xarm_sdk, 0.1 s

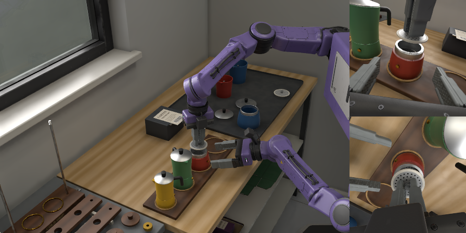R 586 5 115, 0 -1 -100, 94 33 0, 11. L 523 16 61, 96 -17 -24, -18 -98 0, 94. Camera 592 1180 940, 5 -85 -52, -100 -3 -5
right.set_servo_cartesian([585.8, 5.2, 114.9, -179.9, 0.3, 109.6])
right.set_gripper_position(96)
left.set_servo_cartesian([522.9, 16.5, 61.1, -179.3, -76.2, -11.1])
left.set_gripper_position(850)

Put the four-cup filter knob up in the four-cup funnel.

right.set_servo_cartesian([587.0, 5.4, 107.2, -179.9, 0.3, 109.5])
right.set_gripper_position(0)
left.set_servo_cartesian([522.4, 16.1, 61.5, -179.2, -76.2, -11.2])
